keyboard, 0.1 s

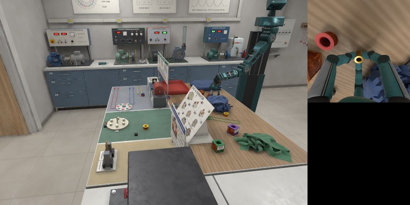R 604 725 1658, 0 100 0, 16 0 -99, 17, tips 0 -17 152, 15 9 152, -15 9 152. Base. Camera 752, 0 42 91, 100 1 0

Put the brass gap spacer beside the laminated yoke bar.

> r2 x15
